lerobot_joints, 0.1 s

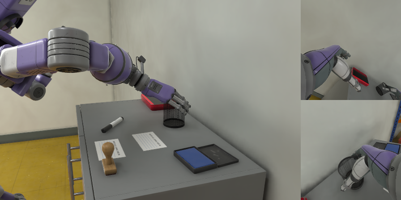R joints -9 107 25 115 37 -65 155, 567 -446 982, 69 10 -71, 14 -99 0, 96, tips 15 -11 123, 21 104 125, 4 103 125, -13 104 121. L joints 73 19 3 109 65 -82 57, 575 107 1133, 6 -94 -34, -100 -5 -4, 96, tips 15 12 123, 21 -106 124, 4 -106 125, -13 -107 122. Torso joints 376. Camera -100 -1081 1262, 63 73 -28, 76 -66 0
{"right_j1.pos": -8.7, "right_j2.pos": 107.3, "right_j3.pos": 25.1, "right_j4.pos": 114.6, "right_j5.pos": 36.7, "right_j6.pos": -64.7, "right_j7.pos": 155.2, "right_grip.pos": 100, "right_thumb_x.pos": 15.4, "right_thumb_y.pos": -11.0, "right_thumb_z.pos": 123.3, "right_index_x.pos": 20.6, "right_index_y.pos": 103.5, "right_index_z.pos": 124.9, "right_middle_x.pos": 4.0, "right_middle_y.pos": 103.3, "right_middle_z.pos": 125.3, "right_ring_x.pos": -12.5, "right_ring_y.pos": 104.4, "right_ring_z.pos": 121.5, "left_j1.pos": 73.1, "left_j2.pos": 19.1, "left_j3.pos": 3.2, "left_j4.pos": 108.5, "left_j5.pos": 65.4, "left_j6.pos": -82.4, "left_j7.pos": 56.9, "left_grip.pos": 100, "left_thumb_x.pos": 15.0, "left_thumb_y.pos": 12.0, "left_thumb_z.pos": 123.1, "left_index_x.pos": 21.1, "left_index_y.pos": -105.6, "left_index_z.pos": 124.2, "left_middle_x.pos": 3.9, "left_middle_y.pos": -106.2, "left_middle_z.pos": 125.3, "left_ring_x.pos": -12.6, "left_ring_y.pos": -106.9, "left_ring_z.pos": 121.5, "t1.pos": 376.1}

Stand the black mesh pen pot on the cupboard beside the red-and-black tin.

{"right_j1.pos": -9.0, "right_j2.pos": 107.6, "right_j3.pos": 25.2, "right_j4.pos": 114.4, "right_j5.pos": 36.5, "right_j6.pos": -64.6, "right_j7.pos": 155.5, "right_grip.pos": 100, "right_thumb_x.pos": 14.5, "right_thumb_y.pos": -10.2, "right_thumb_z.pos": 123.5, "right_index_x.pos": 21.6, "right_index_y.pos": 103.6, "right_index_z.pos": 124.8, "right_middle_x.pos": 4.0, "right_middle_y.pos": 103.1, "right_middle_z.pos": 125.4, "right_ring_x.pos": -12.6, "right_ring_y.pos": 104.7, "right_ring_z.pos": 121.6, "left_j1.pos": 73.1, "left_j2.pos": 19.1, "left_j3.pos": 3.2, "left_j4.pos": 108.5, "left_j5.pos": 65.5, "left_j6.pos": -82.3, "left_j7.pos": 56.9, "left_grip.pos": 100, "left_thumb_x.pos": 15.0, "left_thumb_y.pos": 12.0, "left_thumb_z.pos": 123.1, "left_index_x.pos": 21.1, "left_index_y.pos": -105.6, "left_index_z.pos": 124.2, "left_middle_x.pos": 3.9, "left_middle_y.pos": -106.2, "left_middle_z.pos": 125.3, "left_ring_x.pos": -12.6, "left_ring_y.pos": -106.9, "left_ring_z.pos": 121.5, "t1.pos": 376.2}
